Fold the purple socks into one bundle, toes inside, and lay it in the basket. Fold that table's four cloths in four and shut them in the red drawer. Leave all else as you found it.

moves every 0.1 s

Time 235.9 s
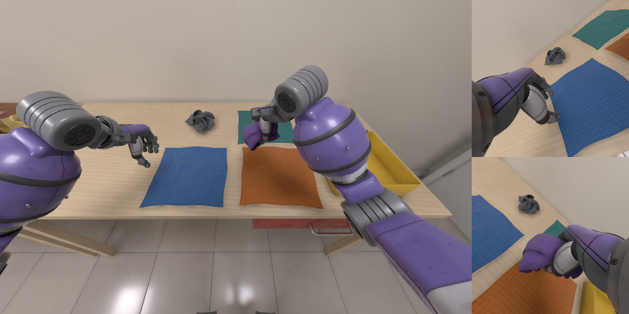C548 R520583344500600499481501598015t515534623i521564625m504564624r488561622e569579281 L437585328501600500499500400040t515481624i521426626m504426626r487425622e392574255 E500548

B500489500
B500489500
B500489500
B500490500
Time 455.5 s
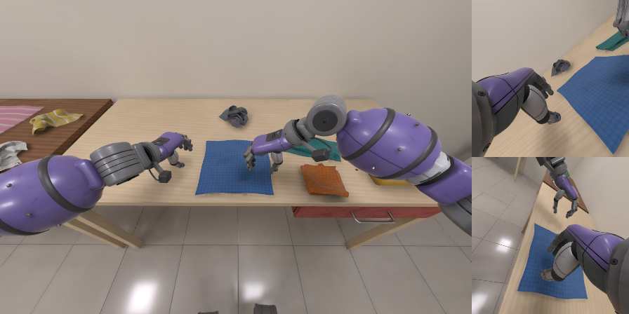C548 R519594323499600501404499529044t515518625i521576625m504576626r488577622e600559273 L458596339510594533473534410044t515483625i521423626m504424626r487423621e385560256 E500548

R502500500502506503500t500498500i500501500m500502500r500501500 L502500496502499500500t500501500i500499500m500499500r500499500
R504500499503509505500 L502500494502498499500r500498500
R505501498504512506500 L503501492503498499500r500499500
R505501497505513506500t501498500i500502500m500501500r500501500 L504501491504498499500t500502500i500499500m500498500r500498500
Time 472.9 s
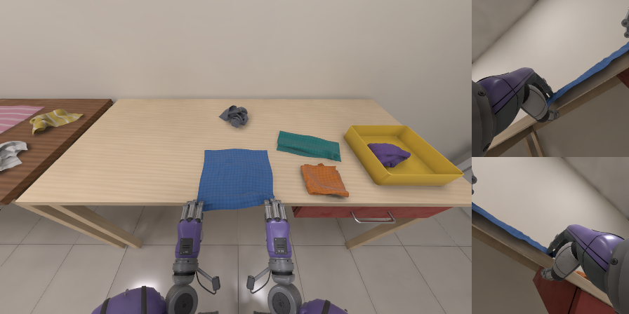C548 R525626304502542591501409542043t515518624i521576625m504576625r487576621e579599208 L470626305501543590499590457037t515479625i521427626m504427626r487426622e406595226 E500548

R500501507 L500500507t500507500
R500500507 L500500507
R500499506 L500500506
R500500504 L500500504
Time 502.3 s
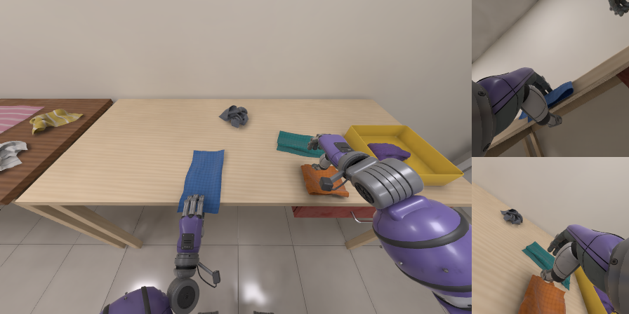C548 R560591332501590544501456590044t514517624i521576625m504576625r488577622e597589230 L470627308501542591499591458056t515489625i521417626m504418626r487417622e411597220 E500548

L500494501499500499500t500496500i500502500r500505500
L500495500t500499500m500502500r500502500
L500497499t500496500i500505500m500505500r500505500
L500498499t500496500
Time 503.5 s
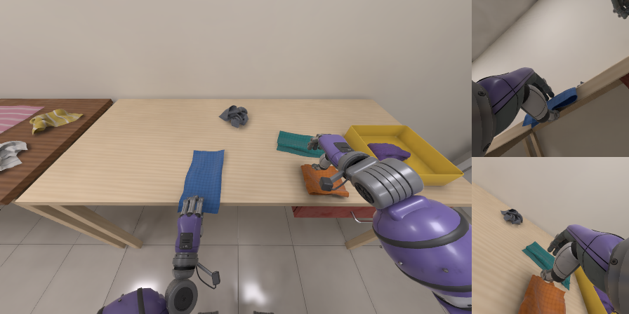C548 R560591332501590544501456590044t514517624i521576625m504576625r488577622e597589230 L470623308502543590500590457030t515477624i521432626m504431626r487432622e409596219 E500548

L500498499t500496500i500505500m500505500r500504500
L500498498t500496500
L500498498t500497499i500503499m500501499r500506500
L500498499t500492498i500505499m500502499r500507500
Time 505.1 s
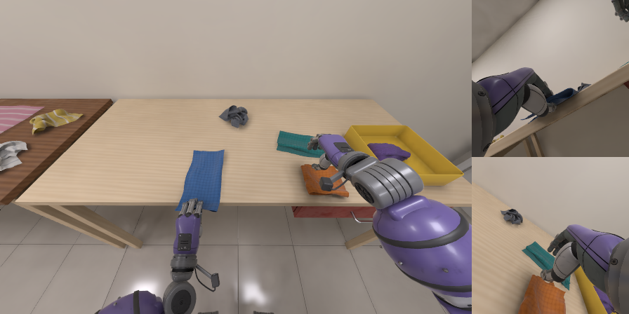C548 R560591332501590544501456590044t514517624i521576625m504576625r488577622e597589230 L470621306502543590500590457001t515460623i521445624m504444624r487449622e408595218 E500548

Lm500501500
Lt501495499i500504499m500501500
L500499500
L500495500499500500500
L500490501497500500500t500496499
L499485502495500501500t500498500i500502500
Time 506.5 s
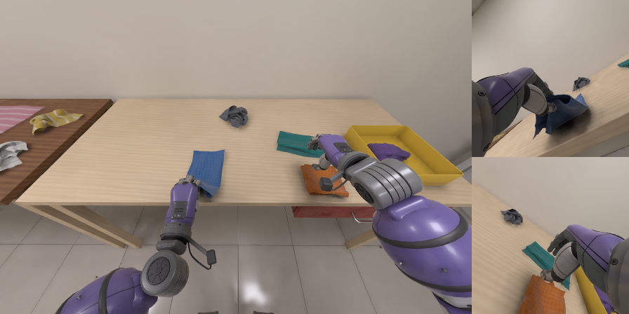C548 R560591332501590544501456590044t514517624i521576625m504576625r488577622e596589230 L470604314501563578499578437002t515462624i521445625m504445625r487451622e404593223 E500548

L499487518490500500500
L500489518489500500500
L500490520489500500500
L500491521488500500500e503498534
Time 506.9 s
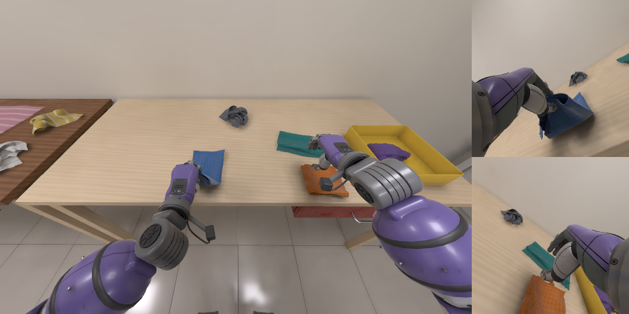C548 R560591332501590544501456590044t514517624i521576625m504576625r488577622e596589230 L470599322500574567499567426002t515462625i521446625m504445625r487451622e406594233 E500548

L500493521489500500500
L500495518491500500500
L500497513493500500500t500500499
L500498507496500500500
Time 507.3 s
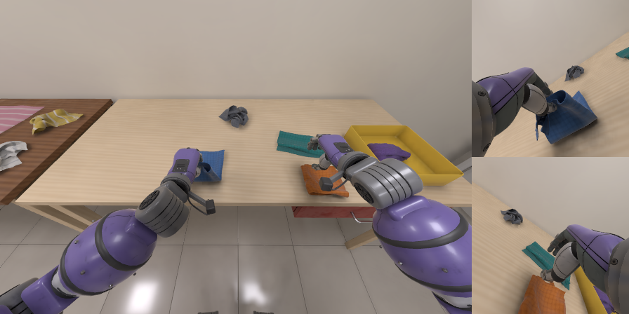C548 R560591332501590544501456590044t514517624i521576625m504576625r488577622e596589230 L470597330500584554498554416002t515462624i521446625m504445625r487451622e408593245 E500548

hold
Lt500499500
hold
hold
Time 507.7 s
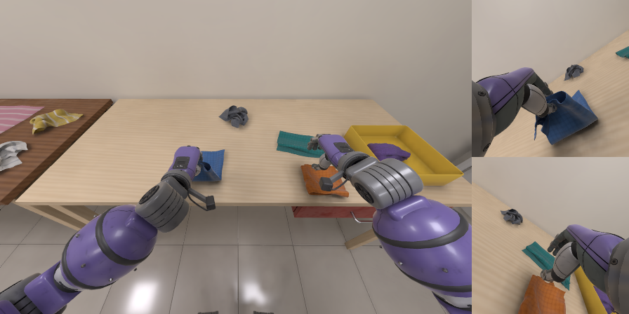C548 R560591332501590544501456590044t514517624i521576625m504576625r488577622e596589230 L470597331500585553498553415002t515462624i521446625m504445625r487451622e408593246 E500548

hold
hold
hold
hold
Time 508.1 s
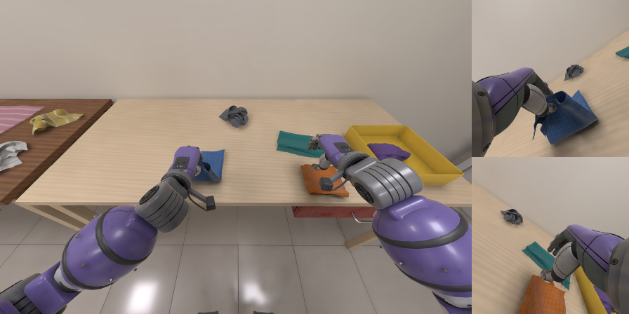C548 R560591332501590544501456590044t514517624i521576625m504576625r488577622e596589230 L470597331500585553498553415002t515462624i521446625m504445625r487451622e408593246 E500548

hold
hold
hold
hold
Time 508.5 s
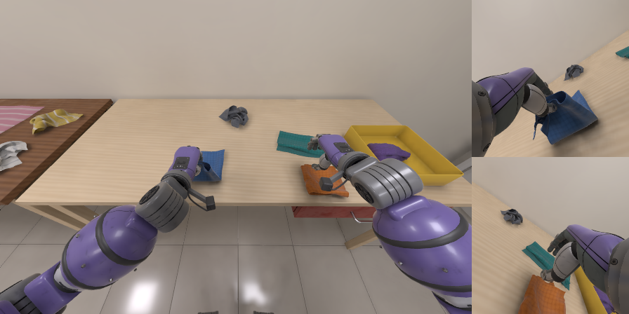C548 R560591332501590544501456590044t514517624i521576625m504576625r488577622e596589230 L470597331500585553498553415002t515462624i521446625m504445625r487451622e408593246 E500548

hold
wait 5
L500500504497500499500
L500500509494500499500
L500500515491500500500
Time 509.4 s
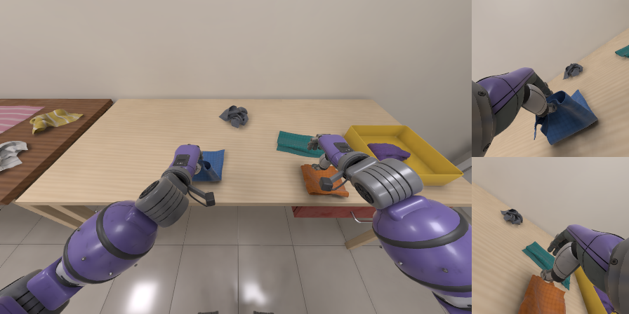C548 R560591332501590544501456590044t514517624i521576625m504576625r488577622e597589230 L470597332501587550499550413002t515462624i521446625m504445625r487451622e409592248 E500548

L500501519489500500500
L500502520488500500500
L500503520487500500500
L500503520487500500500e508490527
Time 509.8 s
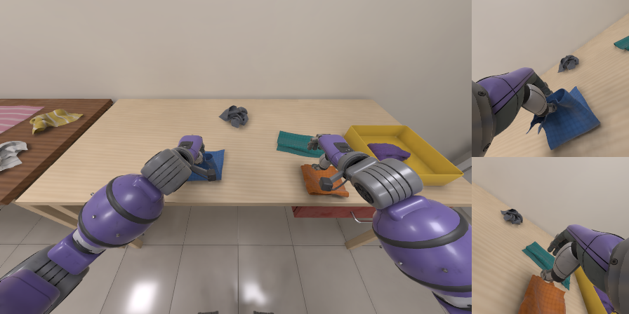C548 R560591332501590544501456590044t514517624i521576625m504576625r488577622e596589230 L470598340500594533499533406002t515462624i521446625m504445625r487451622e413590259 E500548

L500504519488500500500
L500505518487500500500
L501505518487500499500
L501506518488500500500
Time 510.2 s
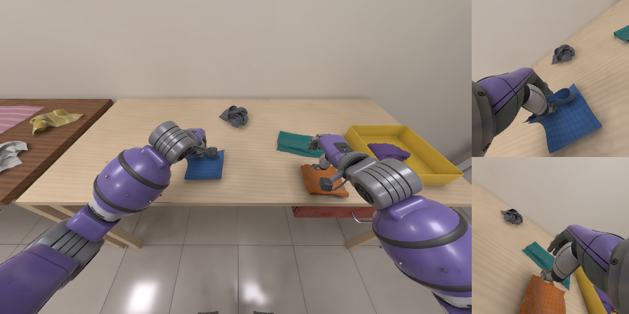C548 R560591332501590544501456590044t514517624i521576625m504576625r488577622e596589230 L471601347501599515499515401002t515462624i521446625m504445625r487451622e418586269 E500548

L500509517488500500500
L500510517488500500500
L500512517487500500500
L501513516487500500500
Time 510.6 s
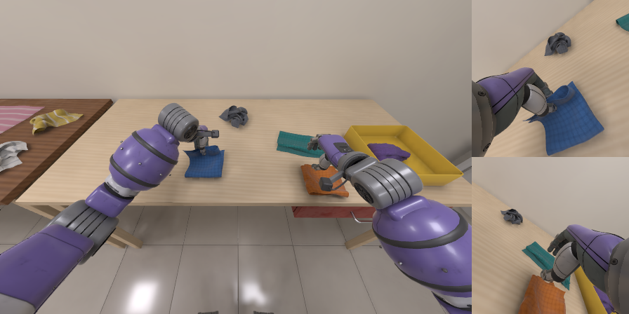C548 R560591332501590544501456590044t514517624i521576625m504576625r488577622e596589230 L471604353500600499498499400002t515462624i521446625m504445625r487451622e424582278 E500548

L500514514488500500500
L500515513489500500500
L500517512489500500500
L500514509492500500500
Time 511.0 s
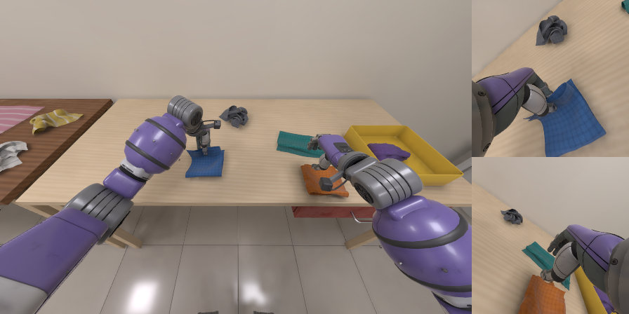C548 R560591332501590544501456590044t514517624i521576625m504576625r488577622e596589230 L471611358500598480498480402002t515462624i521446625m504445625r487451622e431578284 E500548

L500511506494500500500
L500506503
L500502501
hold
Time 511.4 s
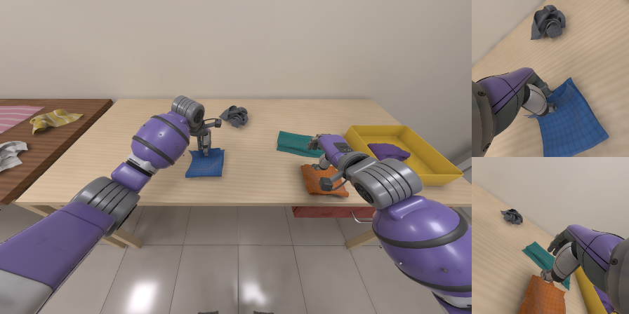C548 R560591332501590544501456590044t514517624i521576625m504576625r488577622e596589230 L471615360500596472498472404002t515462624i521446625m504445625r487451622e433576286 E500548

hold
L501501503502500500500
L502501506503500501500t500501500i500499500r500498500
L502501506504500501500t500505500i500494500m500495500r500493500
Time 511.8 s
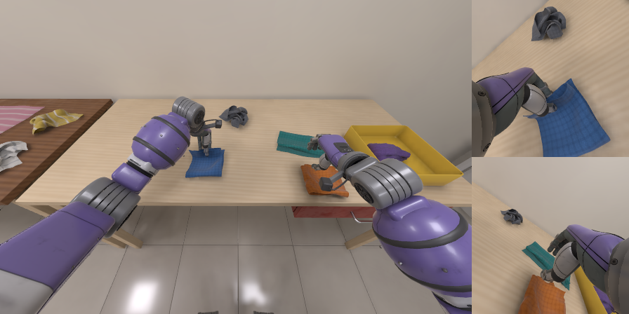C548 R560591332501590544501456590044t514517624i521576625m504576625r488577622e596589230 L471615361500597475498475403002t515462624i521446625m504445625r487450622e434576286 E500548

L502501506504500500500t500502500i500496500m500497500r500493500
L501501505503500500500t500507500i500492500m500492500r500489500
L500501505503500500500t500502500i500497500m500497500r500493500
L500500505503500500500t500507500i500493500m500493500r500491500
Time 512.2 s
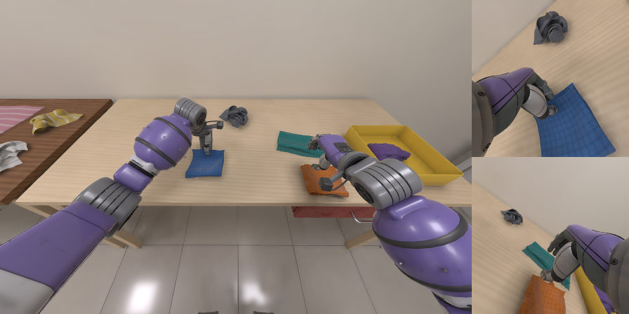C548 R560591332501590544501456590044t514517624i521576625m504576625r488577622e596589230 L472615364499598480498480402015t515468624i521438625m504438625r487439622e434577286 E500548

L500501505503500500500t500502500i500498500m500498500r500496500
L500500505503500500500t500507500i500493500m500493500r500493500
L500500505503500500500t500503500i500498500m500498500r500498500
L500500505t500507500i500493500m500493500r500493500
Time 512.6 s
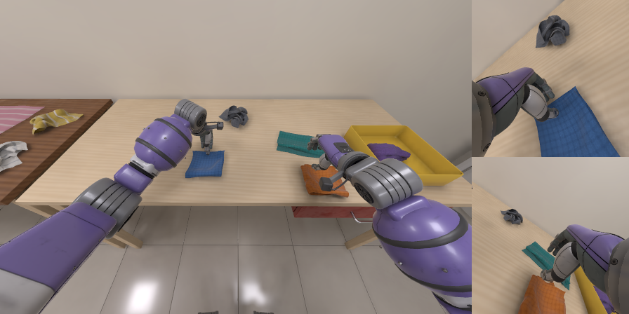C548 R560591332501590544501456590044t514517624i521576625m504576625r488577622e596589230 L472616366499599484498484401026t515474624i521433625m504432625r487432622e434577286 E500548

L500500505503500500500t500502500i500498500m500498500r500498500
L500493504505500500500t500507500i500493500m500493500r500493500
L500487502506500500500t500507500i500493500m500493500r500493500
L500480501507500500500
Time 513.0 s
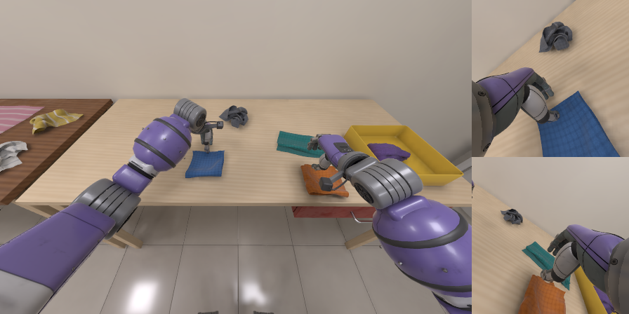C548 R560591332501590544501456590044t514517624i521576625m504576625r488577622e596589230 L472613368499600490498490400040t515480624i521426625m504425625r487425622e433577286 E500548

L500476499507500500500
L500473498507500500500
L500472499507500500500e490496500
L500474499507500500500
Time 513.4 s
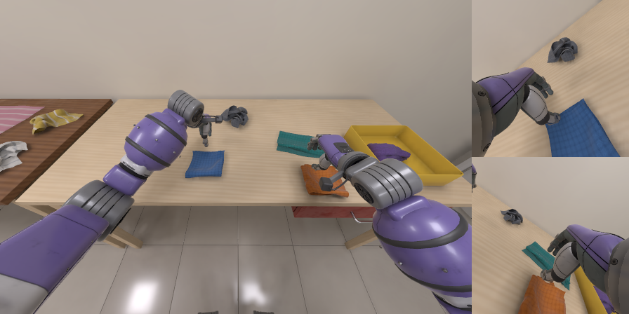C548 R560591332501590544501456590044t514517624i521576625m504576625r488577622e596589230 L472603368500600500498500400045t515483624i521423625m504423625r487422622e430577285 E500548

L500480499506500500500
L500489499
L500496500501500500500
hold
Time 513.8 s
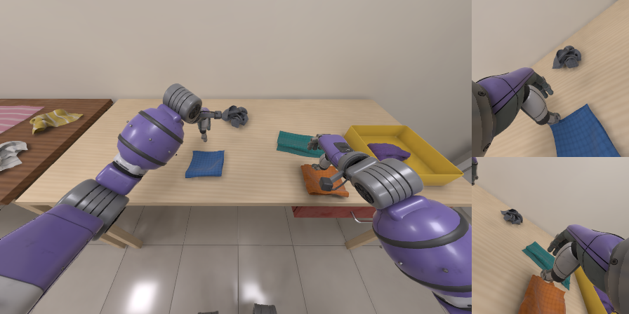C548 R560591332501590544501456590044t514517624i521576625m504576625r488577622e597589230 L472596368500600507498507400045t515483624i521423625m504423625r487422622e428576285 E500548

L500500500
B501499500
B507497500
B519493500
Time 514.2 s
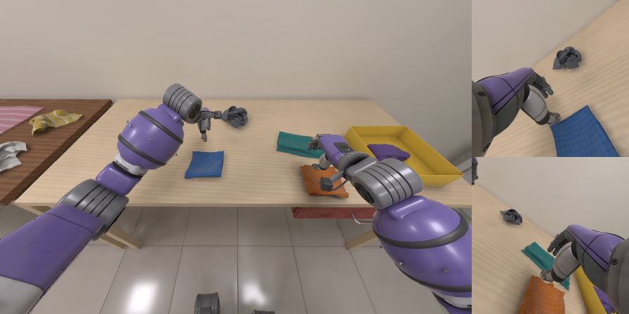C548 R560591332501590544501455590044t514517624i521576625m504576625r488577622e596590230 L472596368500600507498507400045t515483624i521423625m504423625r487422622e428576285 E500548

B533488500
B545484500
B553481500
B556479501
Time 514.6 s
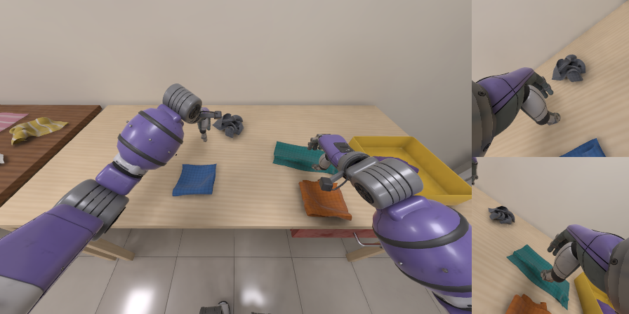C548 R560591332501590544501456590044t514517624i521576625m504576625r488577622e595589227 L472596368500600507498507400045t515483624i521423625m504423625r487422622e427576282 E500548

B556479501
B554480500
B546483500
B537486500
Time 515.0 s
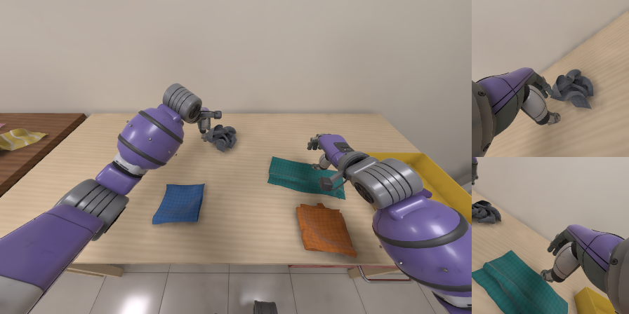C548 R560592332501590544501456590044t514517624i521576625m504576625r488577622e595589227 L472596368499600507499507400045t515483624i521423625m504423625r487422622e427576282 E500548

B525491500
B511496500
hold
hold
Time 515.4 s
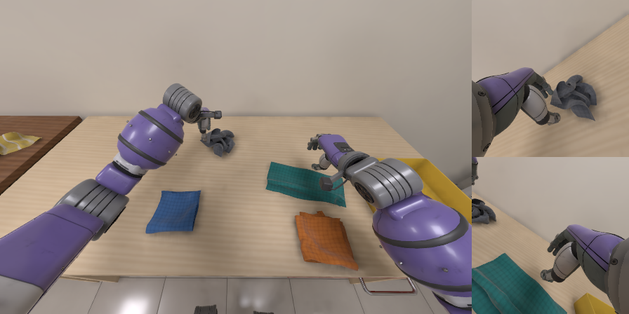C548 R560591332501590544501456590044t514517624i521576625m504576625r488577622e596589230 L472596368499600507498507400045t515483624i521423625m504423625r487422622e428576285 E500548

hold
hold
hold
hold
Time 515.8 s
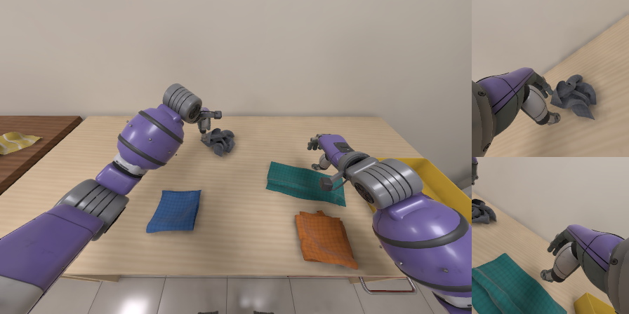C548 R560591332501590544501456590044t514517624i521576625m504576625r488577622e596589230 L472596368500600507498507400045t515483624i521423625m504423625r487422622e428576285 E500548

hold
L499499501501503500500
L497497503503507499500
L495495504504510499500
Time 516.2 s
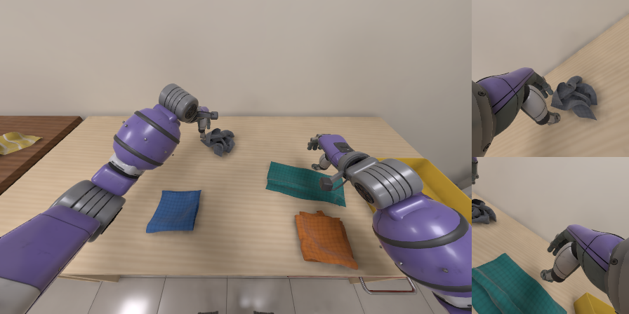C548 R560591332501590544501456590044t514517624i521576625m504576625r488577622e596589230 L471595369501600510492510401045t515483624i521423625m504423625r487422622e426576284 E500548

L494494505505513499500
L494493506506515498500
L494493506506515498500
L493494506505514499500
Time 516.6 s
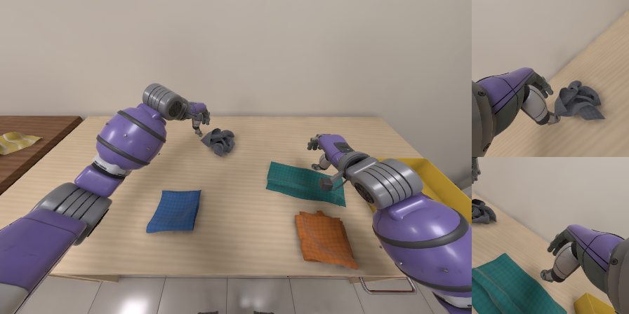C548 R560591332501590544501456590044t514517624i521576625m504576625r488577622e597589230 L469592372506598517471518406045t515483624i521423625m504423625r487422622e421575282 E500548

L494494506505514499500
L495494505505512498500
L496496504503508498500
L498498502501504499500
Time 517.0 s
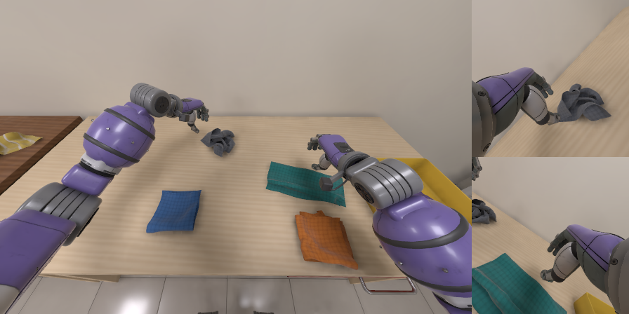C548 R560591332501590544501456590044t514517624i521576625m504576625r488577622e597589230 L467590374511597521458524413045t515483624i521423625m504423625r487422622e417573282 E500548

L500499501501501500500
hold
hold
R494500502499497499500t501501500 L496500497500501500500
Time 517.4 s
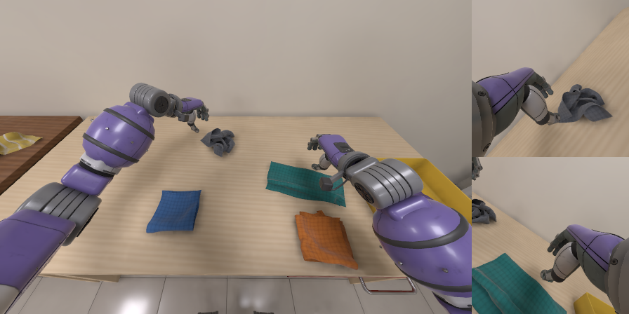C548 R560591332501590544501456590044t514517624i521576625m504576625r488577622e596589230 L467590374511597522457524413045t515483624i521423625m504423625r487422622e417573282 E500548

R487500504499494497500t501500500r500499500 L493498494500502500500
R480499506498490495500t501505500i500498500m500499500 L489497491501503499500
R474500507497487495500t500501500 L486496489501504499500
R471500507497485494500t500503500r500499500 L485495487501504499500
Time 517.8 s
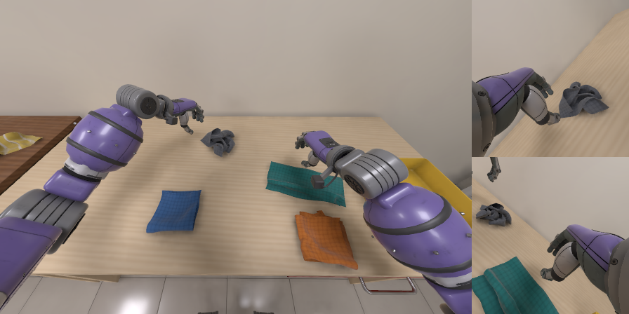C548 R551591335500591541483460590040t515520624i521575625m504575625r488576622e597588237 L462588370513597523453526416045t515483624i521423625m504423625r487422622e412573278 E500548

R471500508497485494500t500500501i500499500m500499500r500499500 L486495488501504499500
R472501508497486494500t500502500i500498500 L486496489501504499500
R471501508497486494500t499500500r500499500 L486497489501504499500
R471501508497485495500t500503500r500499500 L487496489501504499500
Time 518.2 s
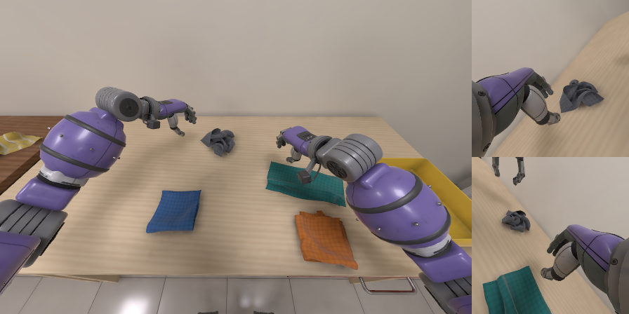C548 R538592338501593537460467586038t515521624i521573625m504574625r488575622e595586249 L456586365515596524449528419045t515483624i521423625m504423625r487422622e405573273 E500548

R472501508496485495500t500506499i500497499m500499500r500498500 L487497489501504499500
R472501508497486494500t500500501i500499500m500500501 L487497490501504499500
R471501508497486494500t500503499i500497500m500499500 L487498491501504499500
R470501507499486494500t500497500i500501500m500498500 L489499491501504499500
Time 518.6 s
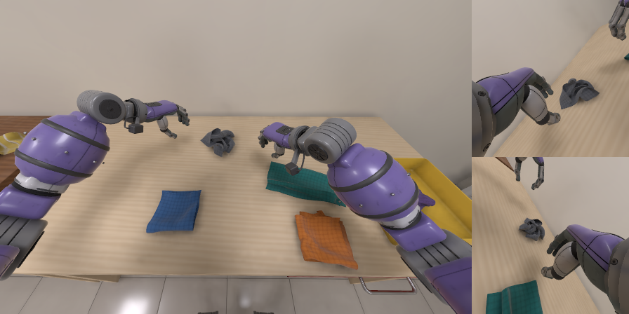C548 R526593342502595532440475576033t515524624i521570625m504574625r488573621e590583260 L451585361518595524445530423045t515483624i521423625m504423625r487422622e400572268 E500548

R470502507500486494500t500499500i501500500m500497500r500499500 L489498491501504500500
R468503506501486494500i500501500 L489499491501504500500
R466503505502486494500i500499500r500498500 L489499492501504499500
R465504505503486494500t500503500r500499500 L490499492500504499500
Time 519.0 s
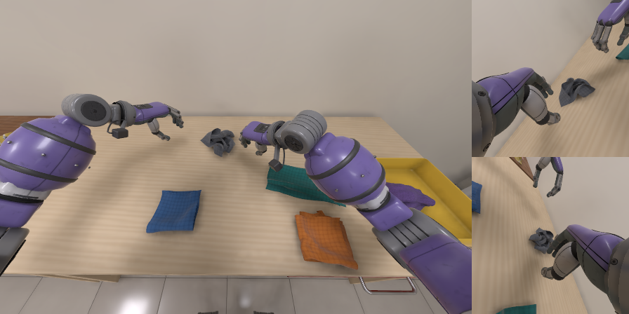C548 R512594344504594535424480561033t515523624i521571625m504571625r488571621e583582269 L446585357520595525440532427045t515483624i521423625m504423625r487422622e396571264 E500548

R465505505503486494500t500501500m500499500r500499500 L490498493500503499500
R467505505502486494500t500503500 L490498493500503500500
R467506506502486493500t500506499i500497500m500498500r500499500 L490499493500504500500
R470507507503486494500t500501500i500501500m500499500 L491500493501504499500
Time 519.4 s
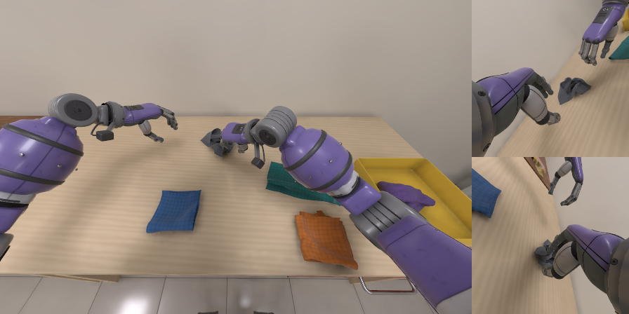C548 R498596347505592539411487543027t515527624i521569625m504570625r488570621e574580278 L442584354522594524436533430045t515483624i521423625m504423625r487422622e393570261 E500548

R473508507503486494500t500504500i500498500m500498500r500499500 L491500493501504499500
R477508509502486494500t500497500i500499500m500499500 L492500493500504500500
R482510511502487494500t500498500r500499500 L492500494500504500500
R488512512502488495500 L492500494500503500500
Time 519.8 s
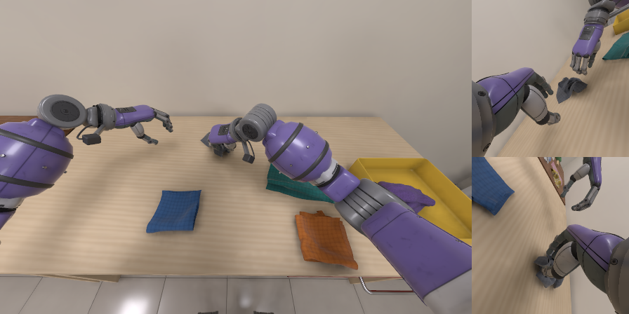C548 R489600351506591542404494526027t515526624i521568625m504568625r488570621e566577283 L439584352524594524433534434045t515483624i521423625m504423625r487422622e391569259 E500548

R492514514502489495500r500499500 L492500494500503500500
R495518515502492496500t500503500i500499500m500499500 L494500494500504499500
R498523515502494497500t500500501 L495500495500504500500
R500522513502496499500t500502500 L495500496500503500500
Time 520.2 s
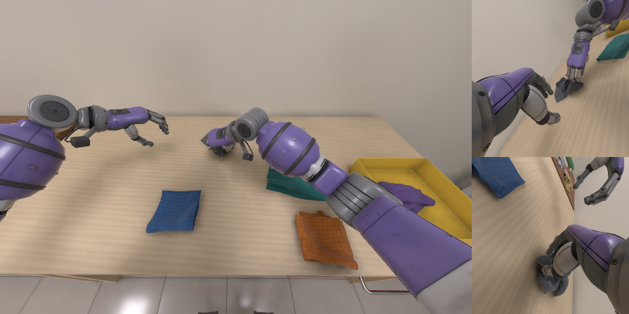C548 R487609358505589545401500513026t515527624i521567625m504568625r488569621e562575286 L436584349525594522429534438045t515483624i521423625m504423625r487422622e389568257 E500548

R502516510502497499500t500499500 L496500497
R502509504i500501500
hold
R500500500
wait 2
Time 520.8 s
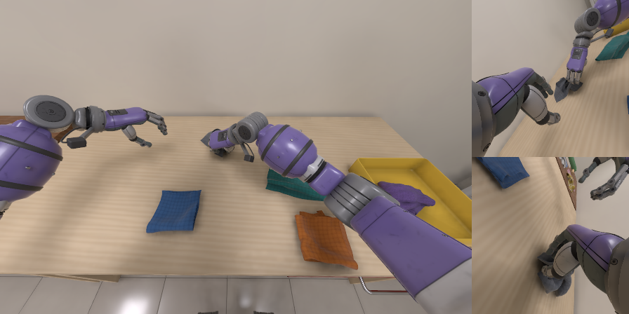C548 R487612360505588547401500511027t515526624i521568625m504567625r488569621e561575286 L435584348526594522429534438045t515483624i521423625m504423625r487422622e389568256 E500548

R500502501
R500504501
R500507502
R499508503
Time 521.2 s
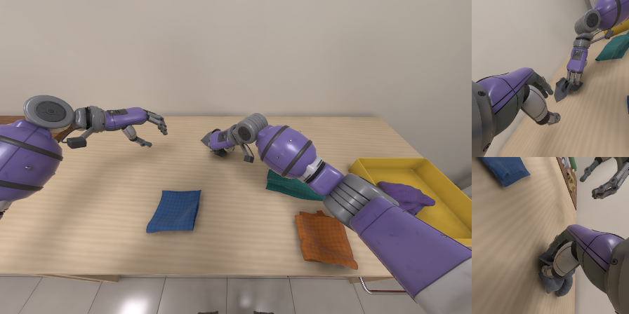C548 R487614361505588547401500511027t515526624i521568625m504567625r488569621e560576286 L435584348526594522429534438045t515483624i521423625m504423625r487422622e389568256 E500548

R499509504
R500508504
R500507503
R500505502
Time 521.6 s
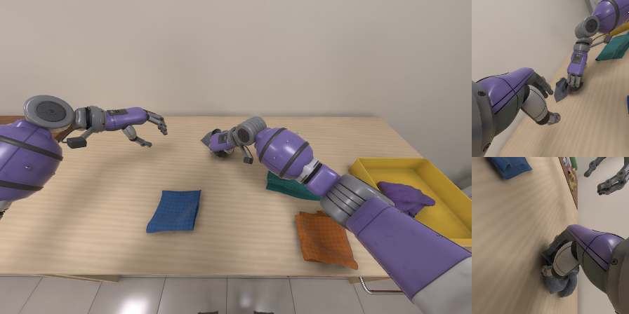C548 R487617362505588547401500511027t515526624i521568625m504567625r488569621e559576286 L435584348526594522429534438045t515483624i521423625m504423625r487422622e389568256 E500548

R500503501
hold
Rm500501500
hold
Rt500502500i500499500m500498500r500498500
Ri500501500m500499500r500495500
